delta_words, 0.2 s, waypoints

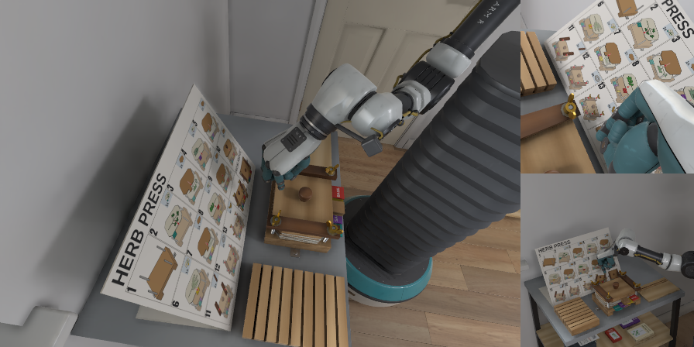R 78 452 304, -2 100 -1, -87 -2 -49, 0, tips 21 44 80, 17 46 124, 7 44 74, -10 41 66, -22 39 60. Base. Camera 608, 6 80 59, 100 -8 0

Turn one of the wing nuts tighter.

R right 3 away 13 ccw 17t500501500i500502501m500499501r500500501l500500500 B500500500
